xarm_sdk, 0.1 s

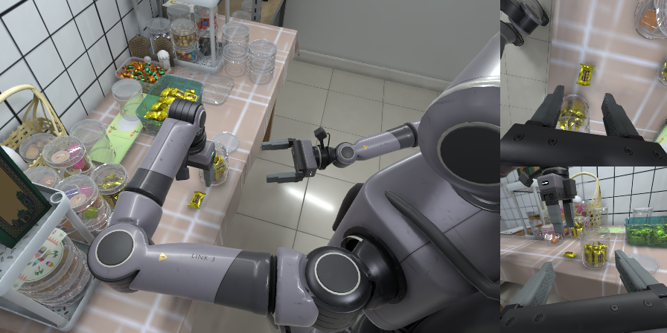R 427 103 88, 38 92 -6, 92 -38 8, 94. L 452 302 111, 1 -1 -100, 69 73 0, 60. Camera -3 435 765, 51 -33 -79, -48 -88 6
right.set_servo_cartesian([426.5, 103.0, 88.5, 127.4, -84.0, 120.1])
right.set_gripper_position(850)
left.set_servo_cartesian([451.7, 301.6, 110.7, -179.9, 0.5, 136.5])
left.set_gripper_position(544)

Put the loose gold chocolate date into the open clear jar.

right.set_servo_cartesian([435.1, 124.6, 73.1, 126.0, -86.7, 113.0])
left.set_servo_cartesian([451.6, 306.0, 73.7, -179.9, 0.0, 136.2])
